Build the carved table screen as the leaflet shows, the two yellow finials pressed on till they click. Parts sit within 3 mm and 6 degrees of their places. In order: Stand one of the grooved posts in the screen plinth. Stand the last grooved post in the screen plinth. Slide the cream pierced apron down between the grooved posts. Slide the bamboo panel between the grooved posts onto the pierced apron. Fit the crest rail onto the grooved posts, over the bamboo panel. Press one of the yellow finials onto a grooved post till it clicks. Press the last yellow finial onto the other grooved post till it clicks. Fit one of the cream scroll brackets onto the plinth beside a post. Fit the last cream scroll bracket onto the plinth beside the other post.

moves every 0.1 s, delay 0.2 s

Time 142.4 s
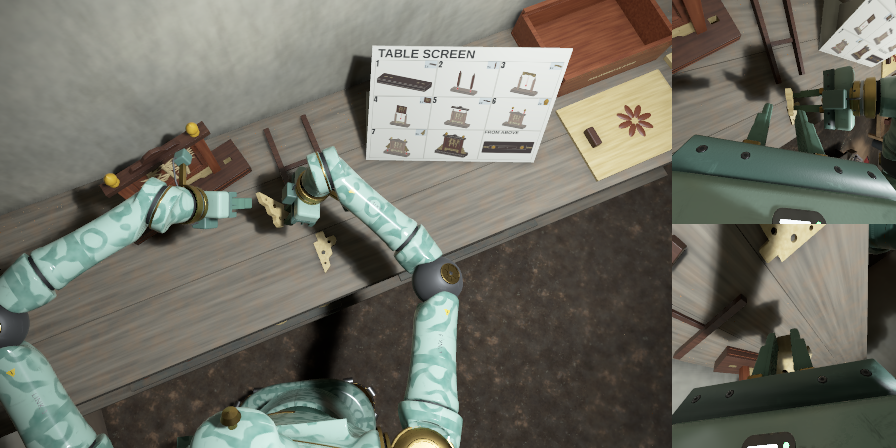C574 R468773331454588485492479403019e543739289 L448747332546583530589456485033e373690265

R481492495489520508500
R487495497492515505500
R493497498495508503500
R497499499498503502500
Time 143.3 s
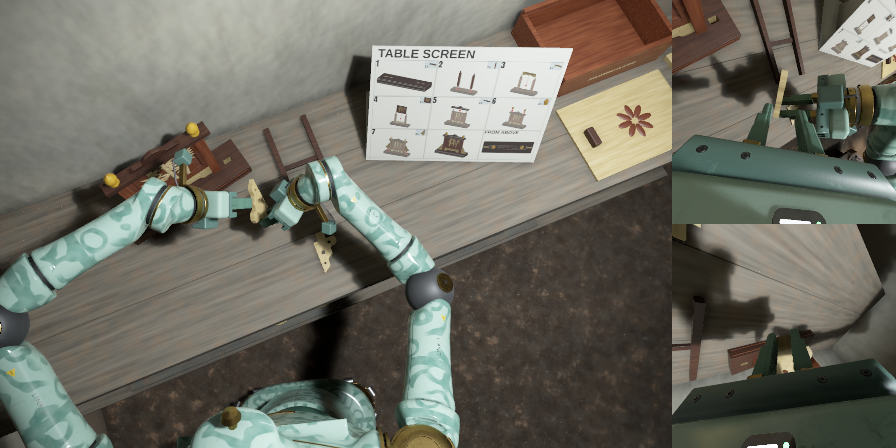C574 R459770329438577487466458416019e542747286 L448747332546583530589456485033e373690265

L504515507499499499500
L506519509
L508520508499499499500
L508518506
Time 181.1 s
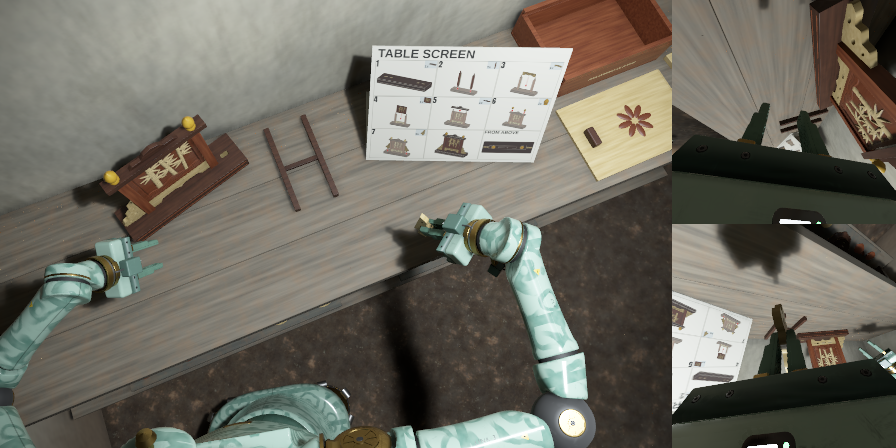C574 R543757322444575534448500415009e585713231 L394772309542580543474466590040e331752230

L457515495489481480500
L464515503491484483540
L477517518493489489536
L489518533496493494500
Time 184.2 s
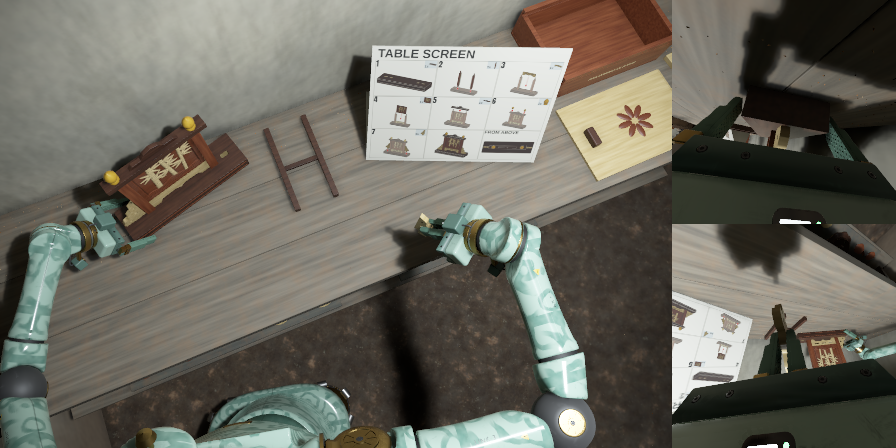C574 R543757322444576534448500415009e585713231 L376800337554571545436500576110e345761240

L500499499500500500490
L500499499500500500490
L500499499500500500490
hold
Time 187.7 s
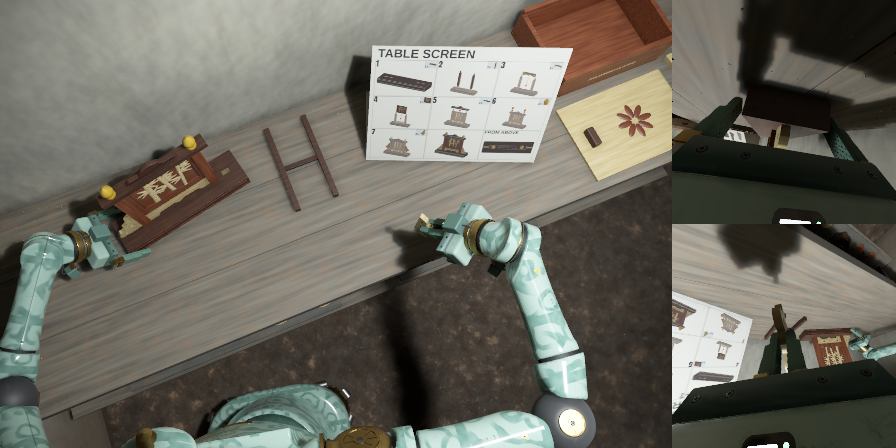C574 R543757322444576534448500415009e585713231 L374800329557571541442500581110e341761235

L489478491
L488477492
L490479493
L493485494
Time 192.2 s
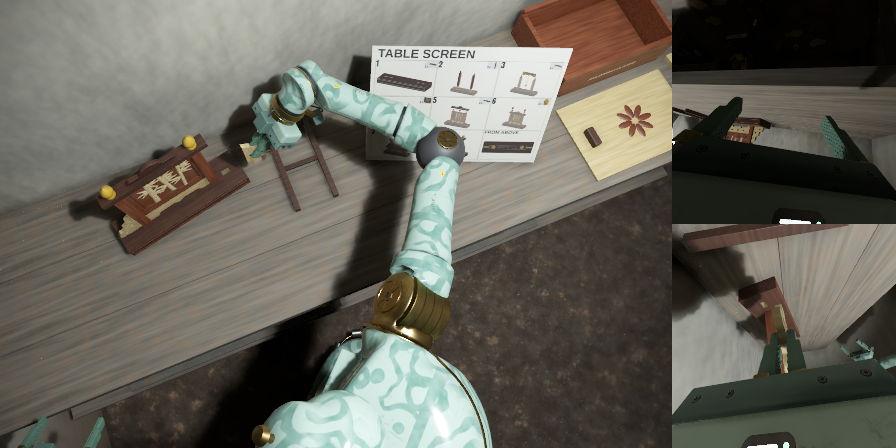C574 R447767366443575467550500413009e541733350 L358788222500571570400500500110e415756141

R474519502501495500500
R483513502501497500500
R491506502501498500500
R497502501
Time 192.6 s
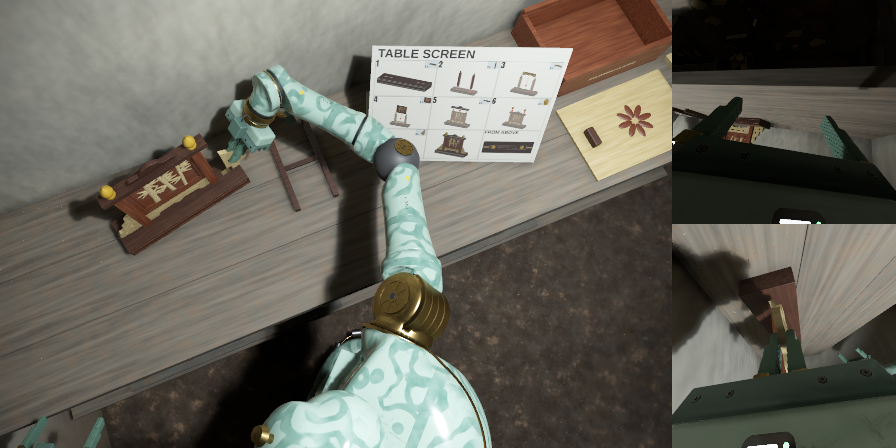C574 R435776367447576462558500418009e525740350 L358788222500571570400500500110e415756141

hold
hold
hold
R496502498
R492505497500501501500
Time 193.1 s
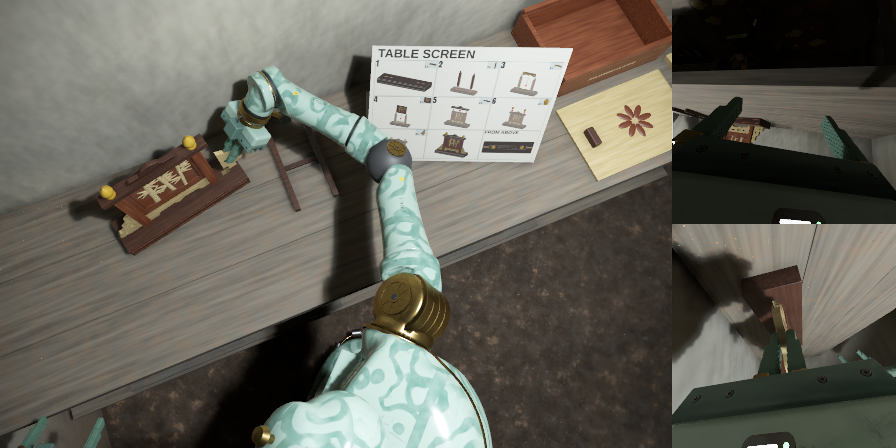C574 R434777368447576462558500419009e524740349 L358787222500571570400500500110e415756141

R490507496
R490508496
R493508497501501500500
R497506499
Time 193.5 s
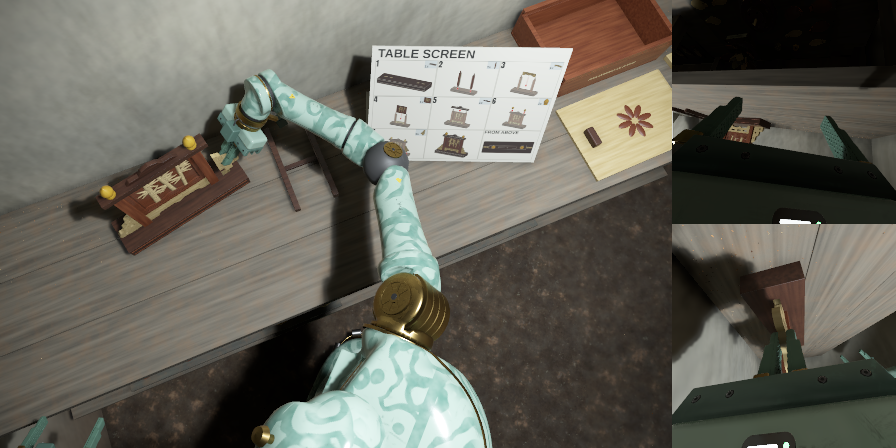C574 R430780366446576463557500418009e520742348 L358788222500571570400500500110e415756141

hold
R500500499
hold
hold
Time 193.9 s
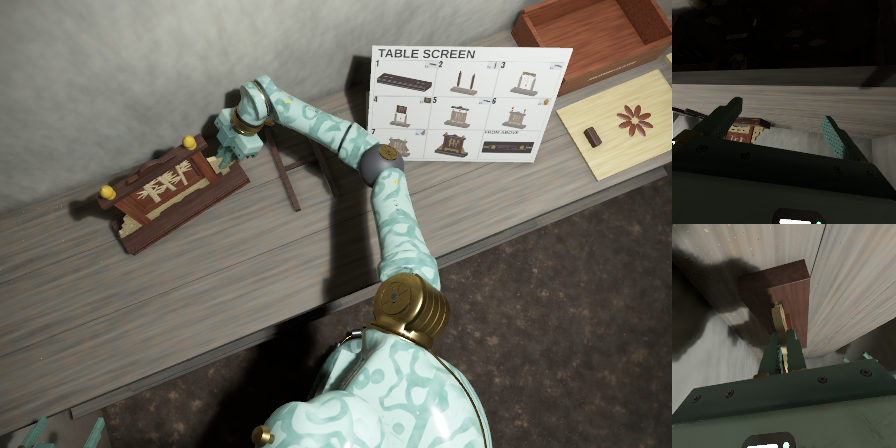C574 R429782366446576464557501418009e520743348 L358787222500571570400500500110e415756141

R501500500
R501502500
R501503500
R500504500
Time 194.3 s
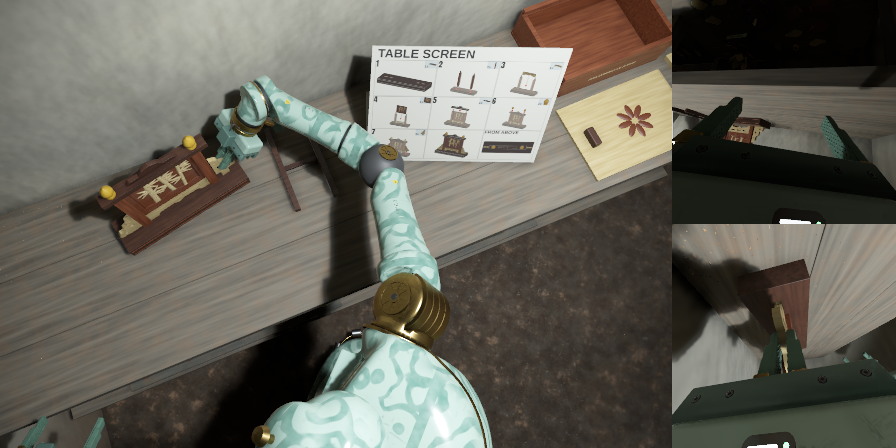C574 R429782366446576464557501418009e520743348 L358787222500571570400500500110e415756141

R500504500
R500505500
R500505500
R500505500
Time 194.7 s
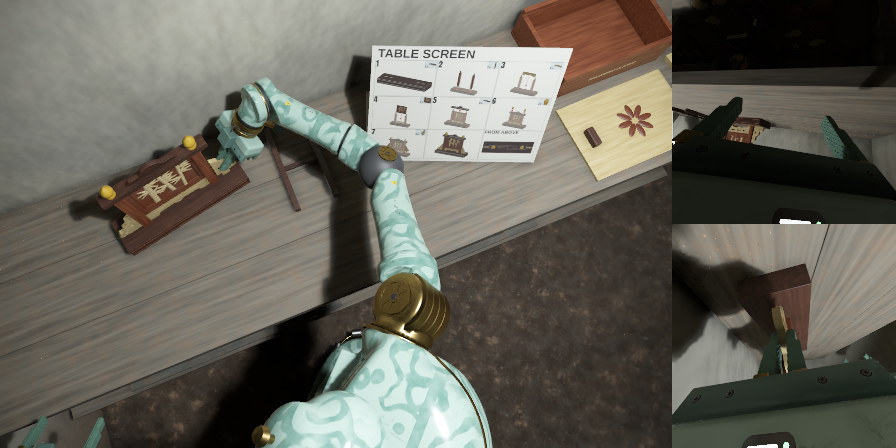C574 R429785366446576464557501418009e520744348 L358787222500571570400500500110e415756141

R500505500
R500505500
R500505500
R500505500
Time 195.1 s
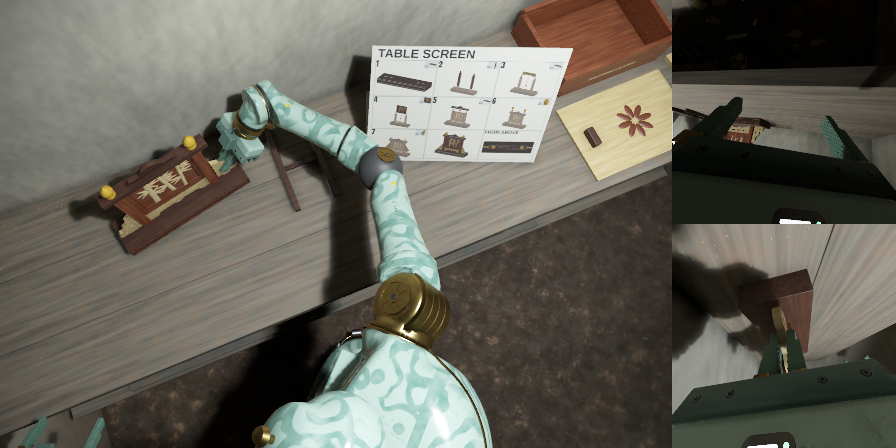C574 R429787366446576464557501418009e519745347 L358787222500571570400500500110e415756141

R500504500
hold
R500504500
hold
hold
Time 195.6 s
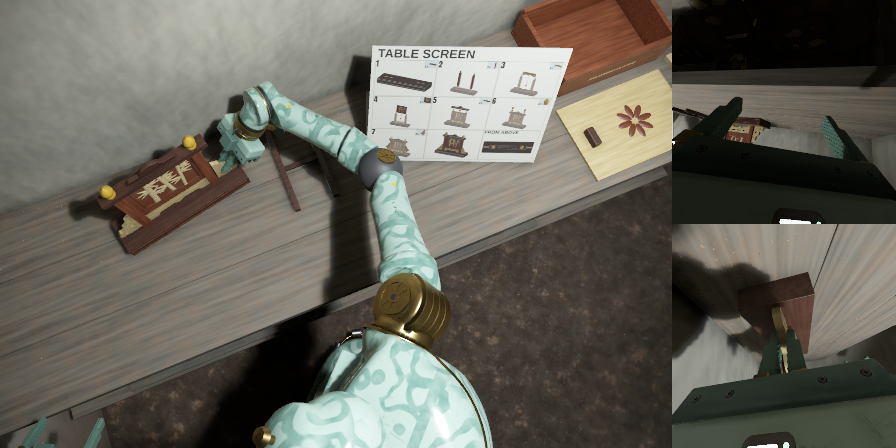C574 R429788366445575463557501418009e519746347 L358787222500571570400500500110e415756141

R500500500500500500500
hold
hold
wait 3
R500500499500500500525
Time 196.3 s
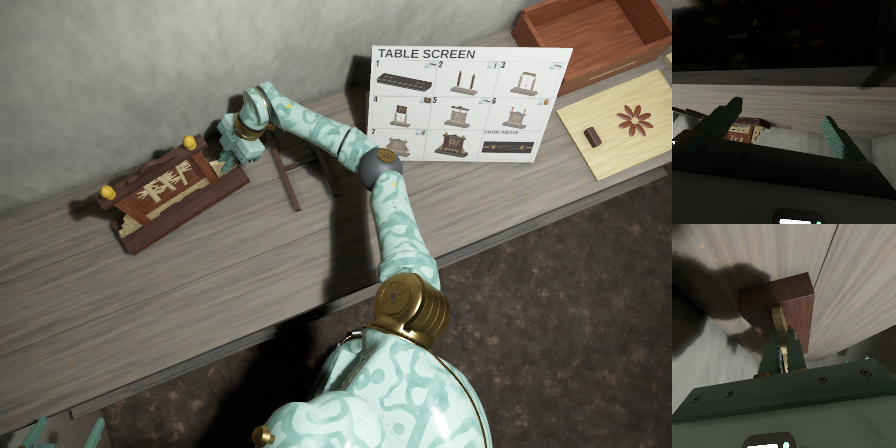C574 R429788366446575463557501418009e520746347 L358787222500571570400500500110e415756141

hold
hold
hold
R503495502
R508489505
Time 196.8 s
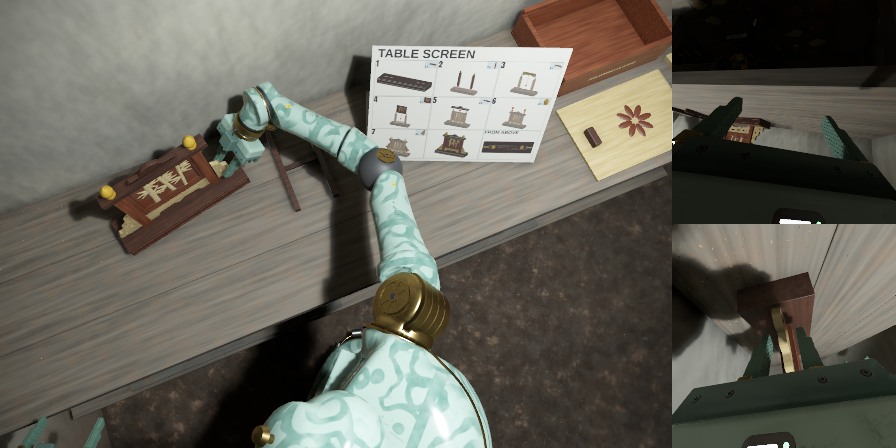C574 R428788366446575463557501418034e520746347 L358788222500571570400500500110e415756141

R512484508
R513482508
R510486506
R505493503
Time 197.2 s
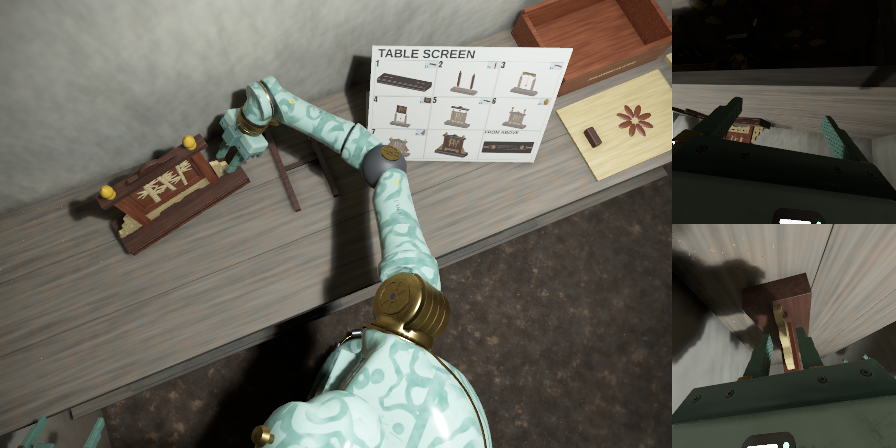C574 R432783369445575463557501418034e523742349 L358787222500571570400500500110e415756141

hold
hold
hold
R506492500
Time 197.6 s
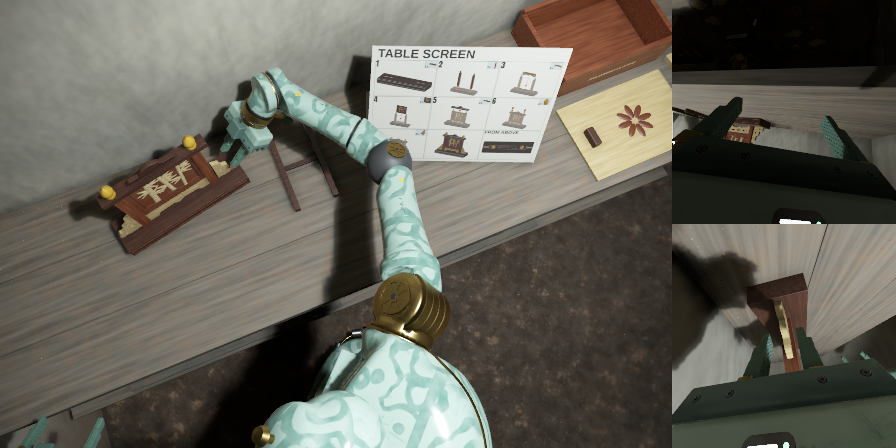C574 R434780370446575463557501418034e524742349 L358788222500571570400500500110e415756141

R512484500
R518478499
R523474496
R530472490
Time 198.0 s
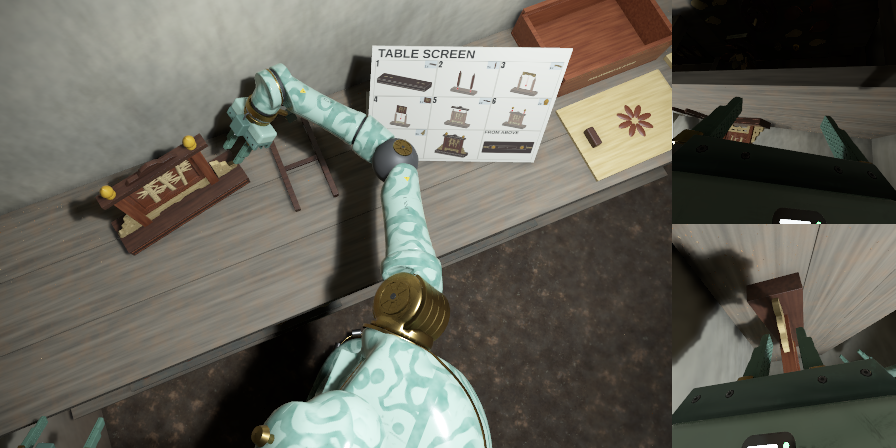C574 R439774370445575464557501418034e529739350 L358787222500571570400500500110e415756141

R536471484500500500540
R541472478500500500540
R543473473499499500540
R542477469499499500540e545423484
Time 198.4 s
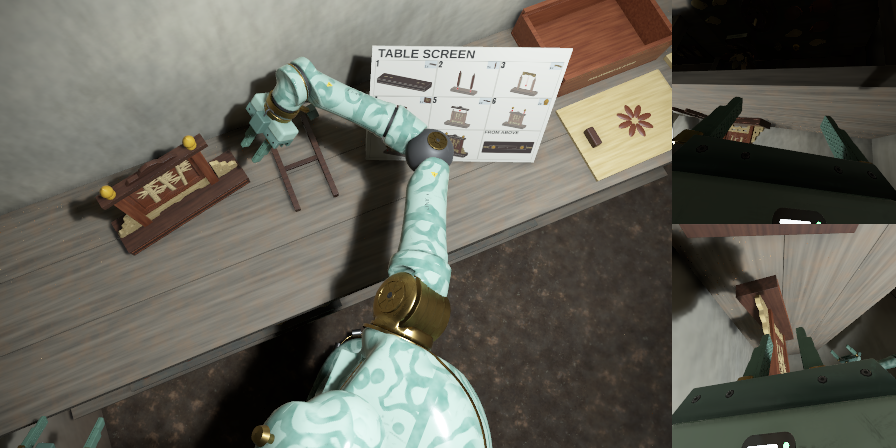C574 R454762363445576465556502417063e548726350 L358788222500571570400500500110e415756141

R540482468499499500536
R536486472499500500500
R529490477
R517495487
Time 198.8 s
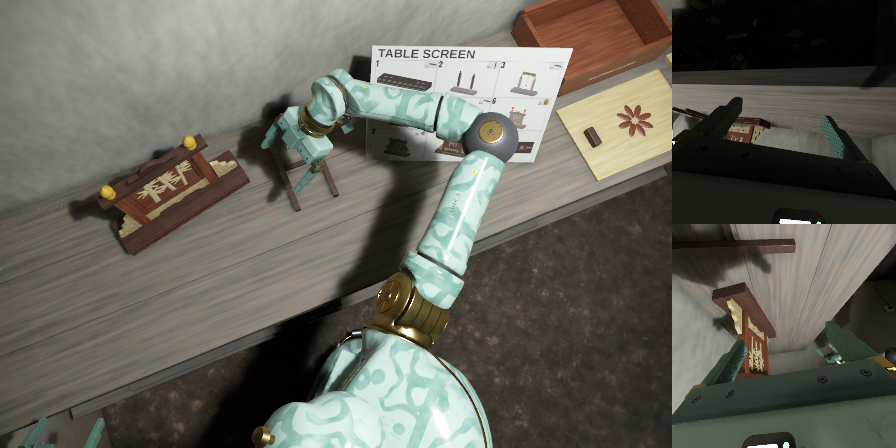C574 R471754350446576464557502418110e565697341 L358787221500571571400500500110e415756141

hold
R500500500
hold
hold
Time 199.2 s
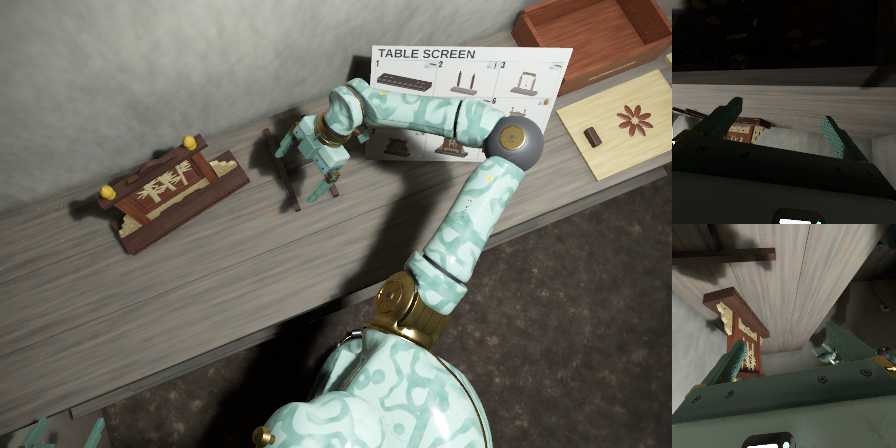C574 R475753347446576464557501418110e568693338 L358788222500571570400500500110e415756141

hold
hold
hold
hold
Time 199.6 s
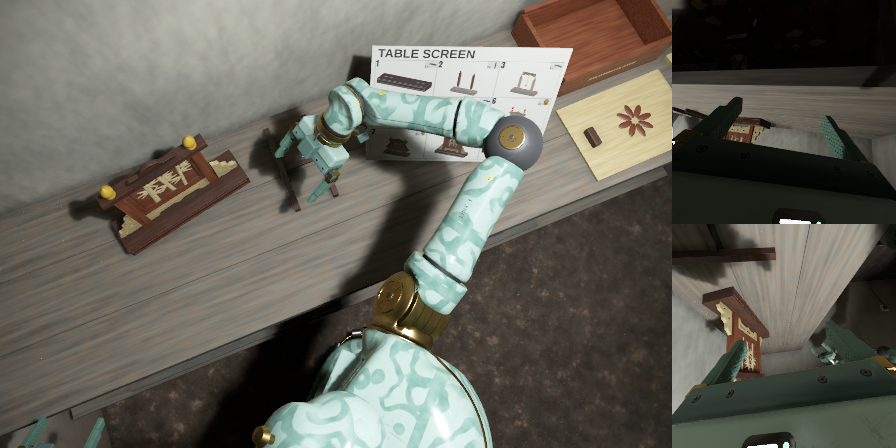C574 R475753347446576464557501418110e568693338 L358787222500571570400500500110e415756141

hold
hold
hold
hold
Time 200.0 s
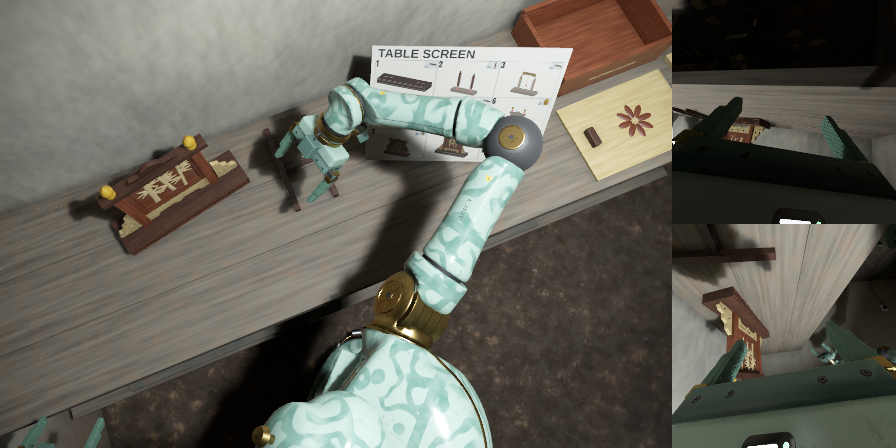C574 R475753347446576464557501418110e568693338 L358787222500571570400500500110e415756141

hold
hold
hold
hold
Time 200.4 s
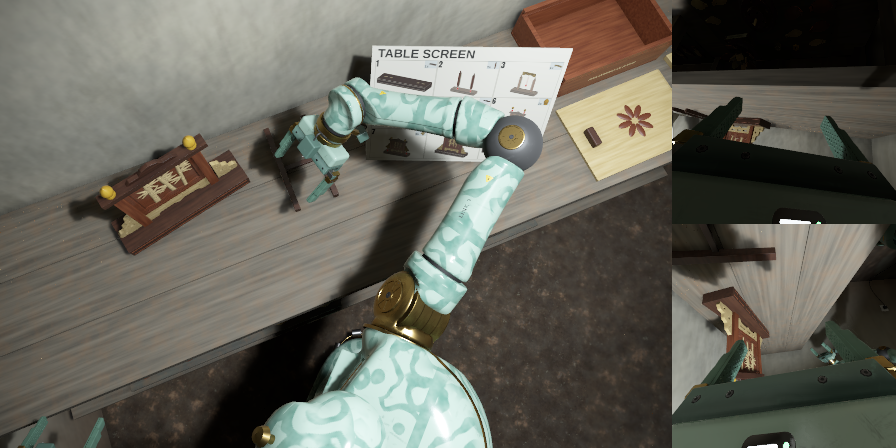C574 R475753347446576464557501418110e568693338 L358787222500571570400500500110e415756141

done
